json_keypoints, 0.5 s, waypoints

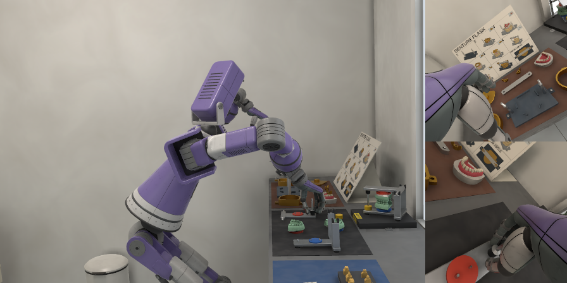R 510 -18 27, 0 -1 -100, 87 49 0, 22, tips 15 29 124, 21 66 125, 4 66 125, -13 67 122. L 319 418 292, 0 0 -100, -100 0 0, 96, tips 15 12 123, 21 -106 124, 4 -106 125, -13 -107 122. Base. Camera 344 -1876 558, -11 99 -12, 99 11 -6
{"right": {"points": [509.5, -17.5, 147.4, 491.2, -28.5, 27.4, 528.1, -7.9, 27.4], "thumb": [15.0, 28.7, 123.8], "index": [21.0, 65.7, 125.3], "middle": [3.7, 66.2, 125.2], "ring": [-12.6, 66.6, 122.0]}, "left": {"points": [319.3, 418.4, 412.4, 261.4, 418.4, 292.3, 377.4, 418.3, 292.5], "thumb": [15.0, 12.0, 123.1], "index": [21.1, -105.7, 124.2], "middle": [4.0, -106.2, 125.3], "ring": [-12.6, -106.9, 121.5]}, "base": [0.0, 0.0, 0.000]}

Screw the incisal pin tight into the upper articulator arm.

{"right": {"points": [511.5, -19.8, 148.0, 503.6, -39.7, 28.0, 520.1, 0.2, 28.0], "thumb": [15.0, 27.6, 124.8], "index": [21.0, 65.3, 125.3], "middle": [3.7, 66.2, 125.1], "ring": [-12.6, 66.7, 122.0]}, "left": {"points": [319.5, 419.0, 411.8, 261.5, 419.1, 291.8, 377.5, 419.0, 291.8]}}
